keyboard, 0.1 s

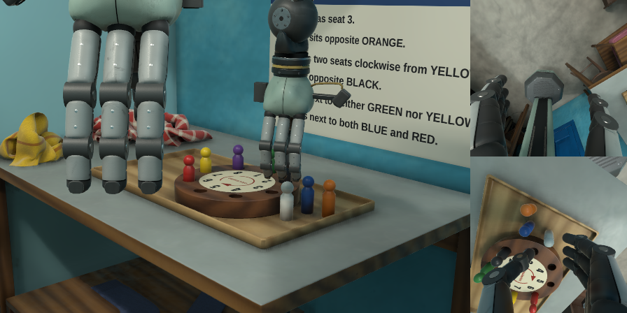R 86 258 958, -1 100 1, -30 0 -95, 45, tips 0 -32 145, 23 31 147, 0 31 146, -23 31 147. L -76 105 450, 0 100 0, 1 0 100, 126, tips 0 76 145, 23 -74 147, 0 -74 147, -23 -74 147. Camera 359, 0 25 97, 100 -1 0

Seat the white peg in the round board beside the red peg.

-
